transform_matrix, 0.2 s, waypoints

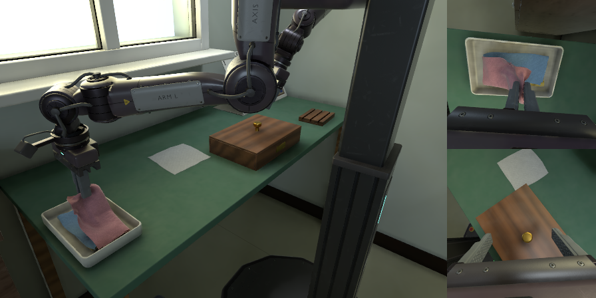R 274 -181 183, 27 38 -88, 82 -57 0, 110. L 386 413 100, 6 0 -100, 100 -7 6, 8. Base. Camera -196 668 482, 53 -72 -45, -81 -59 0
right matrix: 0.508 0.818 0.269 0.274 0.724 -0.575 0.381 -0.181 0.467 0.001 -0.884 0.183; gripper: 0.110
left matrix: 0.066 0.996 0.060 0.386 0.998 -0.066 -0.002 0.413 0.002 0.060 -0.998 0.100; gripper: 0.008
base: 0.000 0.000 0.000

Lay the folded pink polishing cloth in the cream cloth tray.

right matrix: 0.508 0.818 0.269 0.274 0.725 -0.575 0.380 -0.181 0.466 0.002 -0.885 0.183
left matrix: 0.066 0.995 0.074 0.398 0.998 -0.066 -0.005 0.413 0.000 0.074 -0.997 0.086; gripper: 0.007
